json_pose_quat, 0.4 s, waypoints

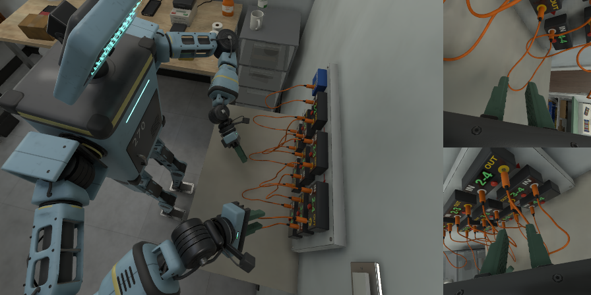R 524 -248 312, 65 47 -61, 1 -80 -60, 25. L 459 22 102, 64 -58 -50, 0 -66 75, 25. Base. Camera 449 -366 896, -10 46 -88, 98 22 0
{"right": {"position": [0.524, -0.248, 0.312], "rotation": [0.300, -0.890, 0.105, -0.327], "gripper": 0.025}, "left": {"position": [0.459, 0.022, 0.102], "rotation": [0.390, 0.855, 0.142, 0.311], "gripper": 0.025}, "base": [0.000, 0.000, 0.000]}

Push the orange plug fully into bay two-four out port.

{"right": {"position": [0.597, -0.241, 0.318], "rotation": [0.293, -0.891, 0.101, -0.332]}, "left": {"position": [0.459, 0.022, 0.103], "rotation": [0.390, 0.855, 0.141, 0.312]}}
